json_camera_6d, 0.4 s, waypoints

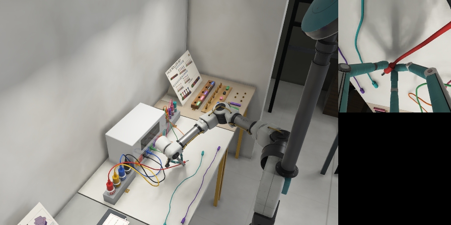R 75 307 1954, 35 45 82, -61 -55 57, 6, tips 0 -20 198, 3 2 199, -4 2 200. Base. Camera 2341, 0 -79 -62
{"arm": {"position": [0.075, 0.307, 1.954], "rotation": [-0.708, 0.702, -0.081, -0.611, -0.551, 0.569], "gripper": 0.006, "thumb": [0.000, -0.020, 0.198], "index": [0.003, 0.002, 0.199], "middle": [-0.004, 0.002, 0.200]}, "base": [0.000, 0.000, 0.000]}

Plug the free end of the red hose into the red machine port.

{"arm": {"position": [0.074, 0.252, 1.910], "rotation": [-0.485, 0.842, -0.237, -0.847, -0.385, 0.366], "gripper": 0.026, "thumb": [0.000, 0.000, 0.191], "index": [-0.026, -0.014, 0.183], "middle": [0.025, -0.015, 0.184]}, "base": [0.000, 0.000, 0.000]}
